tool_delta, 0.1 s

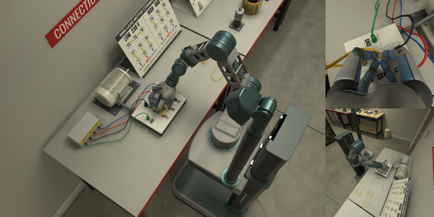R -98 1474 763, -46 79 -40, 7 48 87, 13, tips 0 -19 156, 22 0 157, 0 13 154, -14 0 154. Base. Camera 1539, -4 89 46, 100 5 0

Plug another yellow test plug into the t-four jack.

R500500502500499500519t500492502i504500500m500512503r489500503
